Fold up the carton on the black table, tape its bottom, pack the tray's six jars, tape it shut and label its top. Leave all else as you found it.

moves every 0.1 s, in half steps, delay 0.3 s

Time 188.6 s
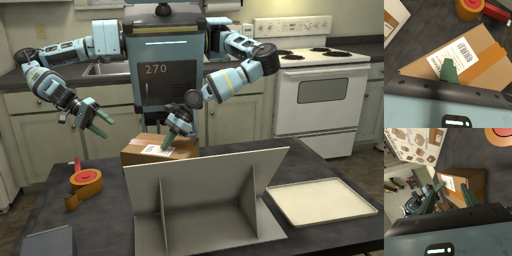C522 R425601499580553473450585517060e329548567 L472622497445578470452499588000e570547530

hold
hold
L521460495500496497540
L539416489500490497540
L563404484500482500540e553426528
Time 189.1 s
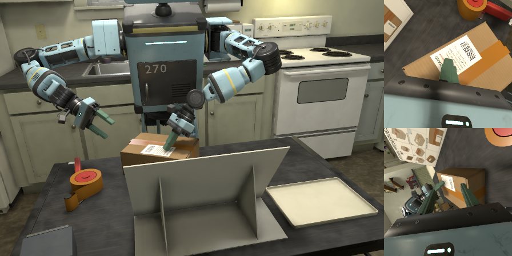C522 R425601499580553473450585517060e329548567 L474622497445578470452500587000e572546531

L589422482500476500540e568438545
L602430477500474500540
L605432474500474500536
L601434475500474500500
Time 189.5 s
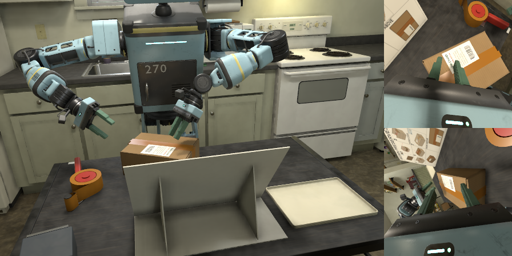C522 R425601499580553473450585517060e329548567 L485606494449579465443500582036e579535534

L589442479500476500500
L558462487500484500500
L526484495
L508496497500498500500
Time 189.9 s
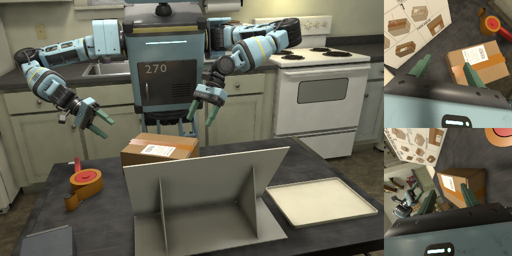C522 R425601499580553473450585517060e329548567 L507591489457579455428500569079e594526547

hold
hold
hold
hold
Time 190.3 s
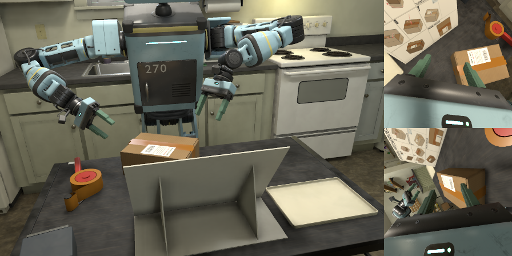C522 R425601499580553473450585517060e329548567 L513587488460579453424500565079e598523553

hold
hold
hold
hold
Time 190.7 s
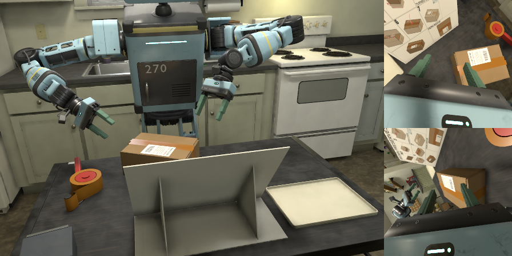C522 R425601499580553473450585517060e329548567 L513588488460579453424500565079e598523553

hold
hold
hold
hold
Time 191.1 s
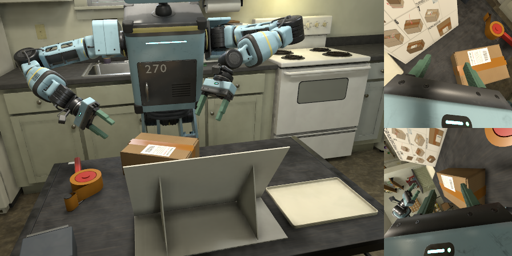C522 R425601499580553473450585517060e329548567 L513588488460579453424500565079e598523553

done
